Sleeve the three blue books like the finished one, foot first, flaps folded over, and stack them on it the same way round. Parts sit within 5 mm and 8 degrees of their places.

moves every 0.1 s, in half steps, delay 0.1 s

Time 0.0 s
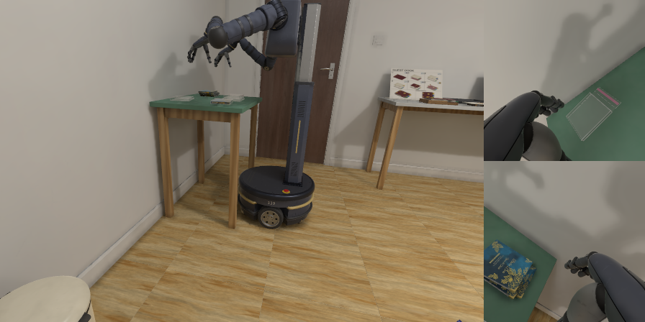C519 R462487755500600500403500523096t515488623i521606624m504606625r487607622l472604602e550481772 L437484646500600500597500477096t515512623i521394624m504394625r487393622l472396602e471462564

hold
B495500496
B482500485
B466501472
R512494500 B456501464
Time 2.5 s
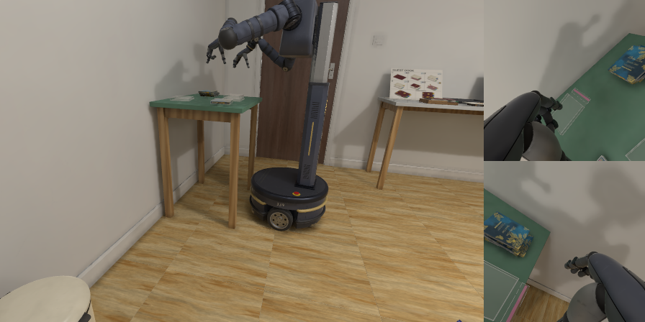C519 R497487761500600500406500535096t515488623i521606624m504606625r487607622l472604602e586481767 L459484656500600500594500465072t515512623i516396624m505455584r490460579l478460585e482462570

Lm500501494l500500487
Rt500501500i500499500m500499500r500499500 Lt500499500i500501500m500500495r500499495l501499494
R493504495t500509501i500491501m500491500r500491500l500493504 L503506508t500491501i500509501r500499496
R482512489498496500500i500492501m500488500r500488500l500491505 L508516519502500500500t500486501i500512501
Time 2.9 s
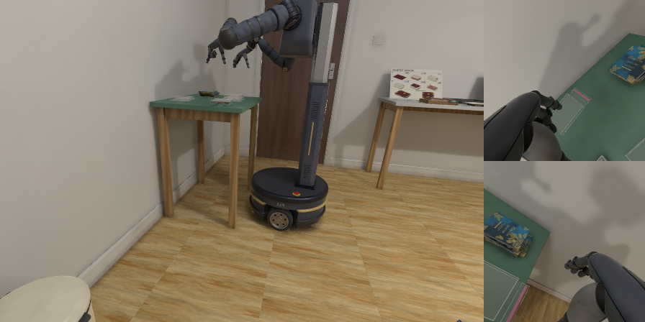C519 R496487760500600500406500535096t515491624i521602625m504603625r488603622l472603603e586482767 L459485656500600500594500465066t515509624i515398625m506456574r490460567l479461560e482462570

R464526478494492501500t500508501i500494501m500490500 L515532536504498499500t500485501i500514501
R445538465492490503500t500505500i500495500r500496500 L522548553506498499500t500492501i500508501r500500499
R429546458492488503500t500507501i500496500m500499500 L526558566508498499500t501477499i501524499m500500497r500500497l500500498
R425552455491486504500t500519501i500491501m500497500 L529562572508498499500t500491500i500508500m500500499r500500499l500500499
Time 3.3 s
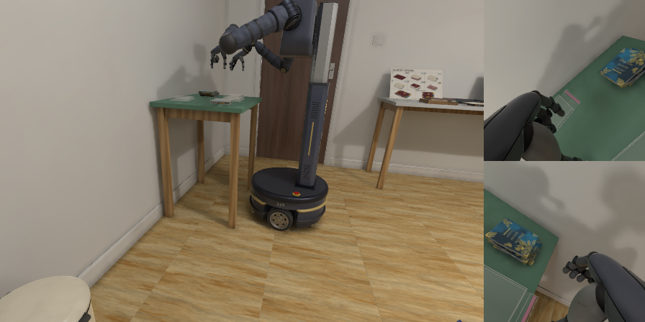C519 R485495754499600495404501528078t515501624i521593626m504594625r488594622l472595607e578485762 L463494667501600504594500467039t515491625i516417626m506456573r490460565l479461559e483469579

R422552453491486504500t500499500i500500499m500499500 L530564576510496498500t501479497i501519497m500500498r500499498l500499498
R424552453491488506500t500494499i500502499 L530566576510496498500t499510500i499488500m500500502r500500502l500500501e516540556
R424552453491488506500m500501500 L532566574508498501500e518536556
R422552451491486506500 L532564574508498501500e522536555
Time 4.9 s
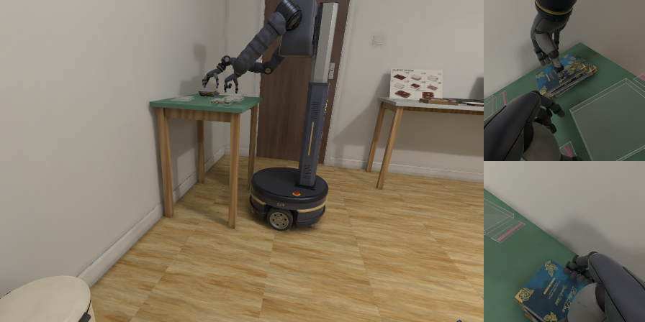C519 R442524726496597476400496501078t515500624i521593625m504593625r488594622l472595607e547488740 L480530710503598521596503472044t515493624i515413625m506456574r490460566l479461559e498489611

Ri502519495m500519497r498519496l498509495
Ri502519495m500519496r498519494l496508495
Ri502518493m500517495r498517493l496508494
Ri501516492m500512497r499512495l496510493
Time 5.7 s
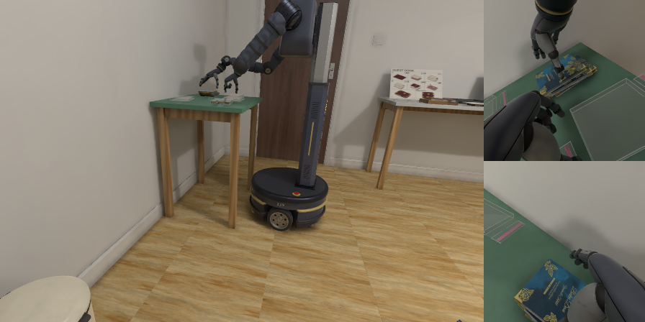C519 R442524726496597476400496501096t515500624i524627612m504627619r485627612l464619591e547488740 L480530710503598521596503472044t515493624i515413625m506456574r490460566l479461559e498489611

Rm500505498l499502498
Rm500503499
Rl499502498
R500500500l500500499
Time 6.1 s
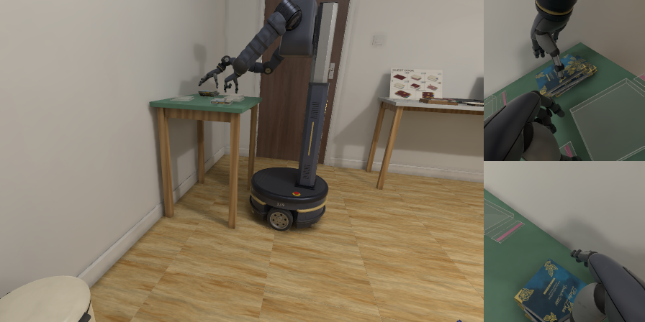C519 R442524726496597476400496501096t515500624i524630611m504634617r485630610l463621588e547488740 L480530709503598521596503472044t515493624i515413625m506456574r490460566l479461559e498489611

R500506500
R500516500
R500524500498500500500
R500528500
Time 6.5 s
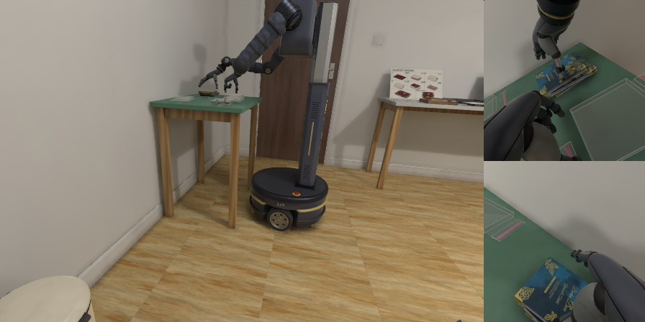C519 R442527727496597475400496501096t515500624i524630611m504634617r485630610l463621588e547489739 L480530709503598521596503472044t515493624i515413625m506456574r490460566l479461559e498489611

R500526500l500500501
R500524500
R500518500
R502512500
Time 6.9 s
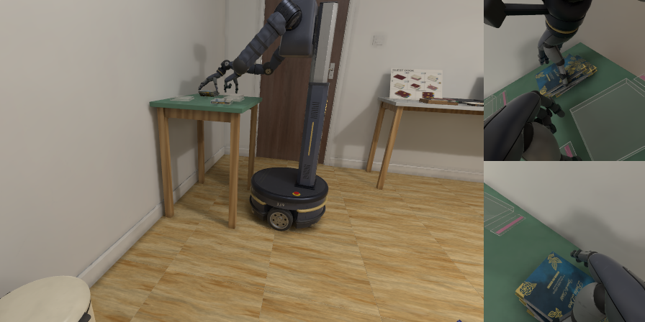C519 R442532727496597475400496501096t515500624i524630611m504634617r485630610l463621588e547489738 L480530709503598521596503472044t515493624i515413625m506456574r490460566l479461559e498489611

R500506500500502500500
hold
hold
hold
Rm500486506r502485508
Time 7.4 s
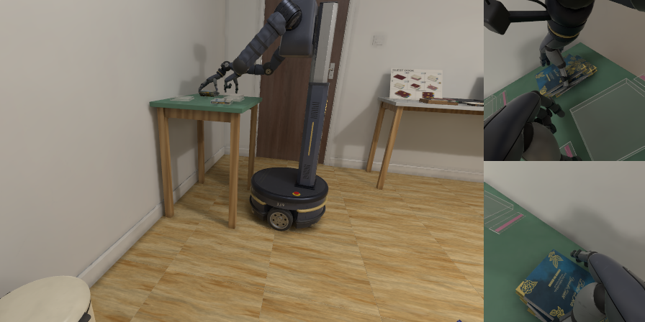C519 R442533727496597475400496502096t515500624i524630611m504634617r485630610l463621589e547490738 L480530710503598521596503472044t515493624i515413625m506456574r490460566l479461559e498489611

Rm500483507r502482509
Rm500485506r502482508
Rm500486503r502481506
Rm500484504r502481505
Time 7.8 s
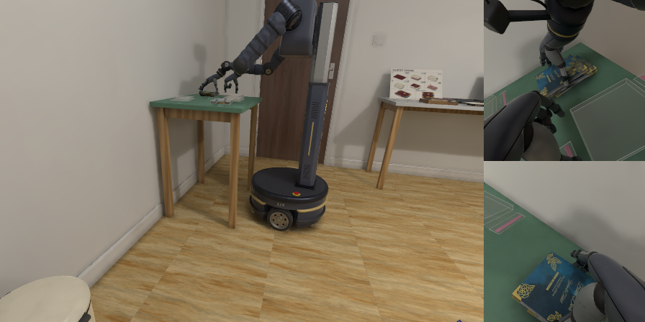C519 R442533727496597475400496502096t516496623i524630611m504618624r487615619l463621589e547490738 L480530709503598521596503472044t515493624i515413625m506456574r490460566l479461559e498489611

Rm500483503r502481505
Rm500484502r502483504
R502502500r502484504
Rm500489500r502487503
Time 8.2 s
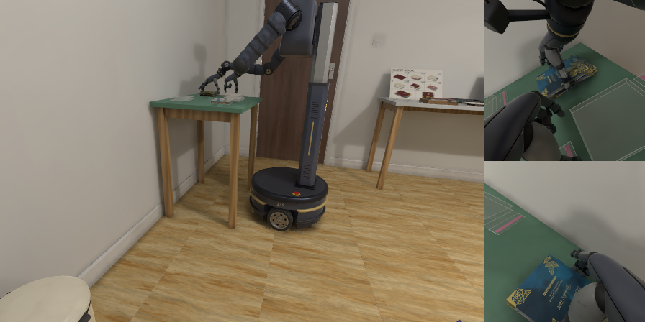C519 R442533727495597475400495502096t517488622i524630611m504608626r488604622l463621589e548490738 L480530709503598521596503472044t515493624i515413625m506456574r490460566l479461559e498489611

hold
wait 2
R502498500
R502494500
R500484500
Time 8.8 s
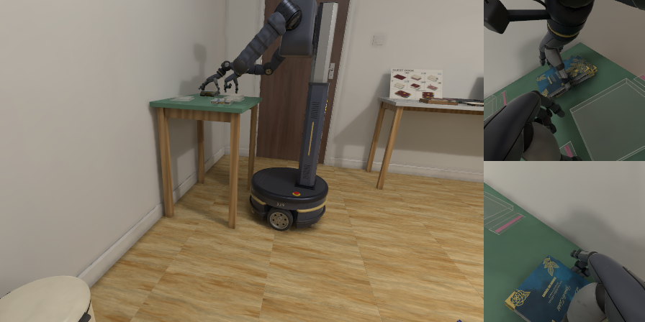C519 R442533727495597475400496502096t517487621i524630611m504606625r488603623l463621589e548490738 L480530709503598521596503472044t515493624i515413625m506456574r490460566l479461559e498489611

R500474500
R498472500
R500478500
R500486500
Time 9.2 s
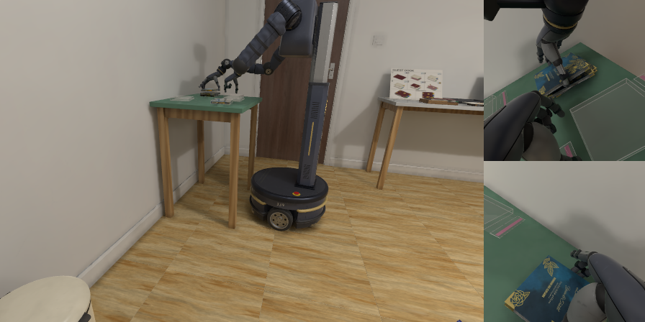C519 R442529727496597475400496502096t517486621i524630611m504605625r488602623l463621589e548489739 L480530710503598521596503472044t515493624i515413625m506456574r490460566l479461559e498489611

hold
hold
hold
R512498508
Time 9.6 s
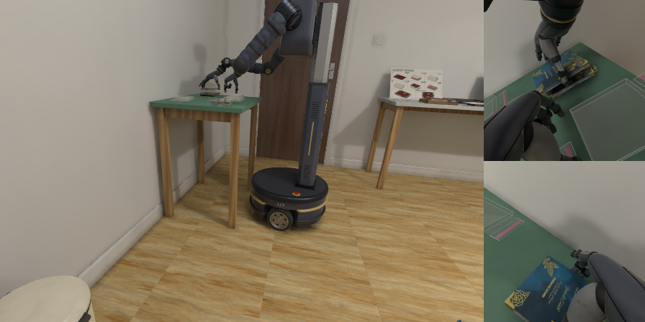C519 R442527727496597475400496502096t517486621i524630611m504605625r488602623l463621589e547489739 L480530710503598521596503472044t515493624i515413625m506456574r490460566l479461559e498489611

R526498520
R547500536500502500500
R564500549500504502500
R576500559500504502500
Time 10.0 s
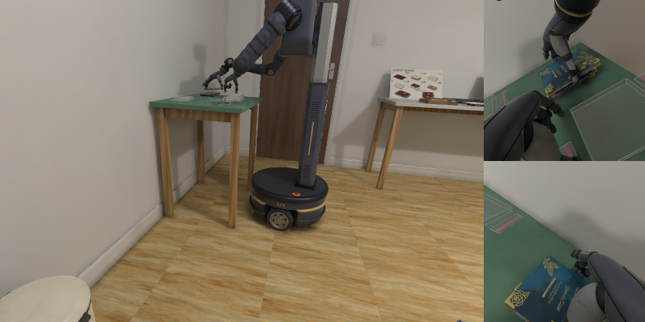C519 R449527732495597475400496503096t517486621i524630611m504605625r488602623l463621589e553491742 L480530709503598521596503472044t515493624i515413625m506456574r490460566l479461559e498489611

R578500561500504502500
R578502561
R580502561500502502500
R579502563500504502500
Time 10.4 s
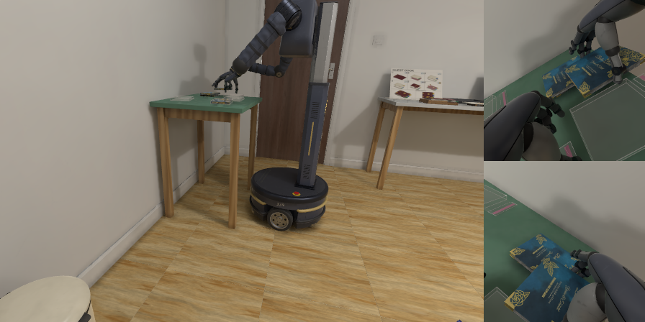C519 R466528745493597476400494506096t517486621i524630611m504605625r488602623l463621589e570493750 L480530710503598521596503472044t515493624i515413625m506456574r490460566l479461559e498489611

R578504561500504502500
R578506561 L498498498
R578510561500504500500 L498500498
R573516556500504502500 L500502500
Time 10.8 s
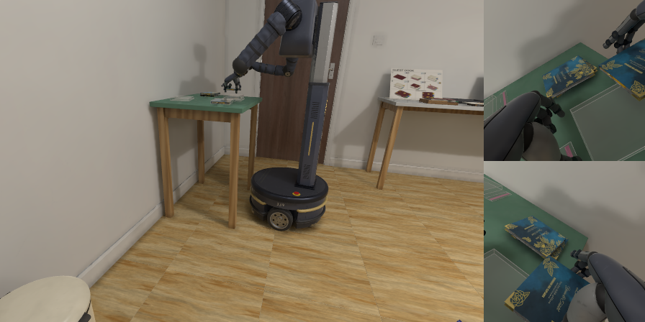C519 R483529759490597476401492508096t517486621i524630611m504605625r488602623l463621589e588491757 L480530709503598521596503472044t515493624i515413625m506456574r490460566l479461559e498489611

R564524549 L500506500
R547524536500502500500 L500508500
R529520523 L500508498
R512510510
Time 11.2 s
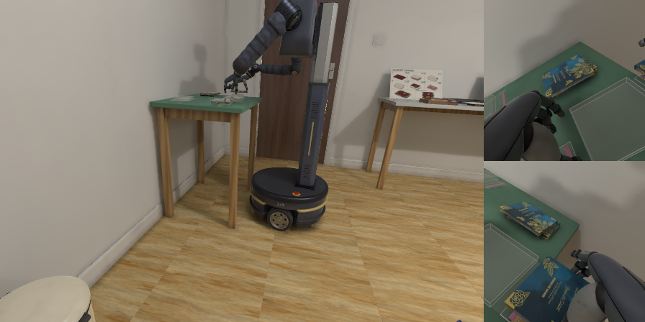C519 R495533768489597477401491511096t517486621i524630611m504605625r488602623l463621589e601488760 L480532710503598521596503472044t515493624i515413625m506456574r490460566l479461559e498489611

hold
hold
R499506496504500499500 L500506502
R499512492506500499500 L501514506
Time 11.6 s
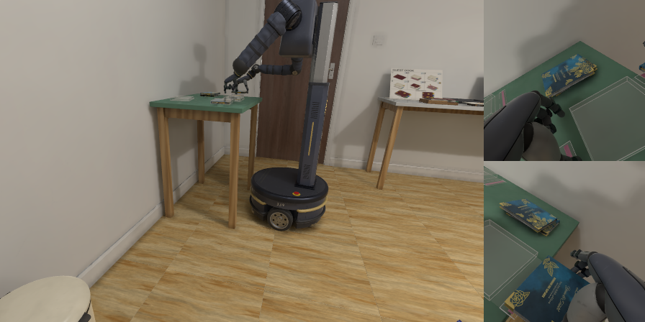C519 R496534769489597477401491511096t517486621i524630611m504605625r488602623l463621589e602488760 L480532709503598521596503472044t515493624i515413625m506456574r490460566l479461559e498489611

R498516488506500499500 L503522506e501500508
R496518487506500499500 L501524506
R495516485 L501520504500500500500
R495508485 L500516502
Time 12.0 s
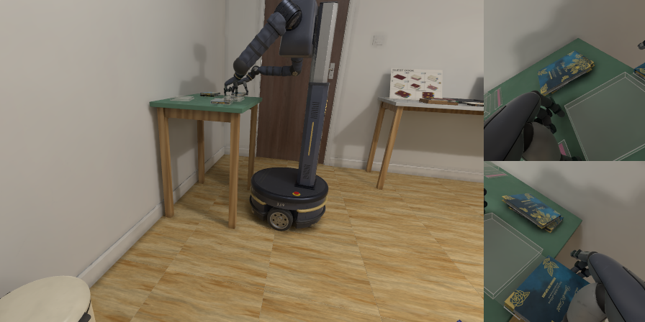C519 R495538767490598481401492510096t517486621i524630611m504605625r488602623l463621589e602489758 L480537711503598521596503472044t515493624i515413625m506456574r490460566l479461559e499490612

R495504483 L500510500
R494502479
R494500477
R493500475
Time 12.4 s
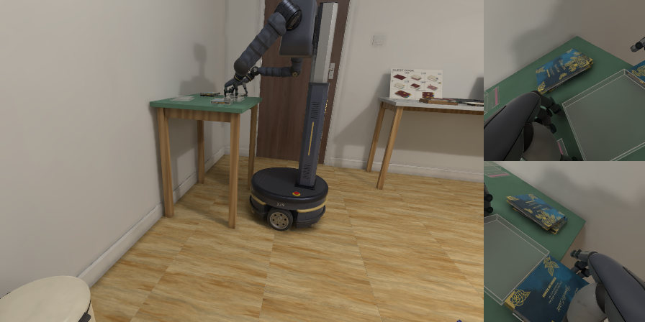C519 R494539763490598481401492510096t517486621i524630611m504605625r488602623l463621589e601491757 L480539711503598521596503472044t515493624i515413625m506456574r490460566l479461559e499490612

R493500471498500500500
R492500467
R492500465498500500500
R492502467496500503500
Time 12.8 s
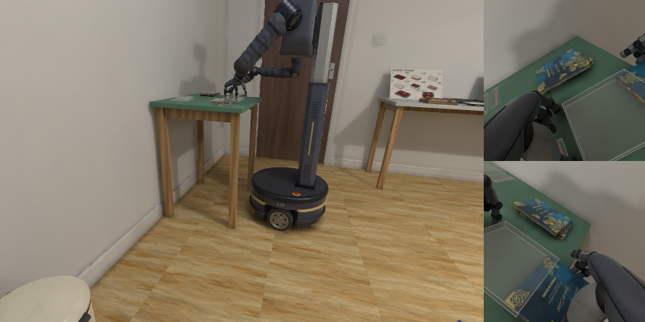C519 R492539756490597480401492510096t517486621i524630611m504605625r488602623l463621589e600493754 L480539711503598521596503472044t515493624i515413625m506456574r490460566l479461559e499490612

R493502473
R494504479498500500500m500509499r498509497
R497506486m501512498r498514495
Rm501513497r497515494
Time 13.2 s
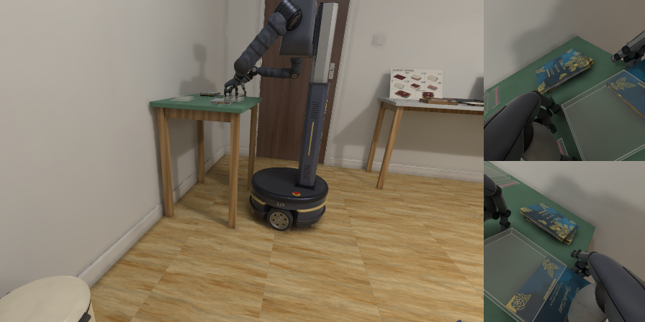C519 R491539752490597479401492510096t513486621i524630611m504609625r487607622l463621589e599494753 L480538711503598521596503472044t515493624i515413625m506456574r490460566l479461559e499490612

R500508498m500504499r499505498
Rm500496501r501495502
Rm500493502r502491504
Rm500510497r499510496
